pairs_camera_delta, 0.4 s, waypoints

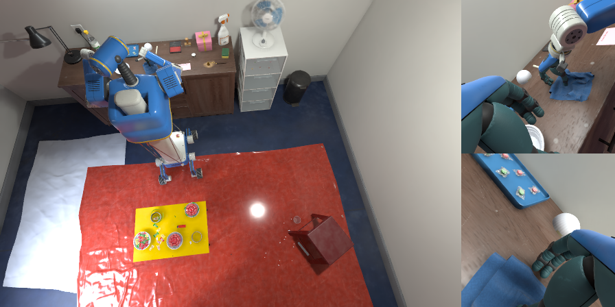R -751 -841 1865, 0 36 93, -30 -89 34, 50, tips 15 14 124, 21 79 125, 4 80 125. L -916 -705 1626, 19 41 89, -34 88 -33, 52, tips 15 -13 124, 21 -80 125, 4 -80 125. Base. Camera 1821, 0 -35 -94

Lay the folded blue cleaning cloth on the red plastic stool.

R: position x=+2 y=+6 z=-2 grip=-13 thumb thumb_x=+0 thumb_y=+6 thumb_z=+0 index index_x=+0 index_y=-7 index_z=+0 middle middle_x=+0 middle_y=-8 middle_z=+0 | L: position x=+0 y=+0 z=+0 rotation rx=+0.1 ry=+0.0 rz=+0.0 grip=+1 thumb thumb_x=+0 thumb_y=+0 thumb_z=+0 index index_x=+0 index_y=+0 index_z=+1 middle middle_x=+0 middle_y=+0 middle_z=+0 | base forward=+0 left=+0 turn_left=+0.0
